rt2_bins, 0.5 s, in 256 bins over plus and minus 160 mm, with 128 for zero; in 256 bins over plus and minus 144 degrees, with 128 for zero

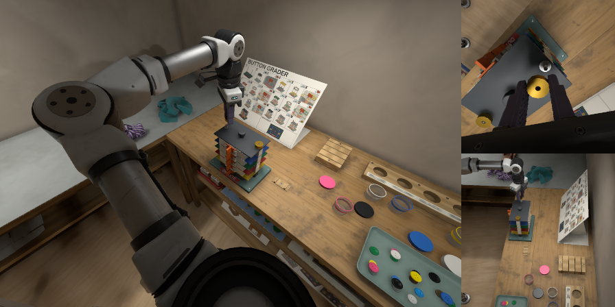R 753 105 226, 0 0 -100, 89 45 0, 26. Base. Head 10 47. Camera 248 13 594, 67 11 -73, 17 -99 0

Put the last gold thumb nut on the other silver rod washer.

0 133 136 117 128 128 128 255 128 128 128 128 128
